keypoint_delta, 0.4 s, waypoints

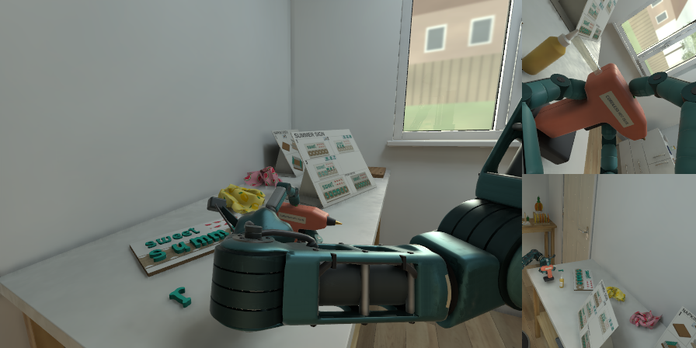R 56 162 424, 53 0 85, 75 -46 -47, 48, tips 0 -31 138, 28 16 142, -30 17 144. Base. Camera 287, -1 19 98, 100 3 0

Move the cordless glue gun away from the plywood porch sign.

R499521500512494493489508508t500505497i499495499m504492497 B500500500
